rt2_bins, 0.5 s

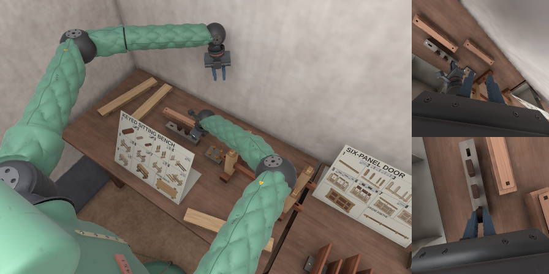R 717 355 74, -7 34 -94, 98 19 0, 12. L 891 359 362, 2 -16 -99, 67 -73 13, 29. Base. Camera 234 -222 1193, 38 40 -83, 71 -70 -1

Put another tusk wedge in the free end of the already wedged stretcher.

0 132 98 187 128 128 128 255 128 128 128 128 128 128 188 128 128 128
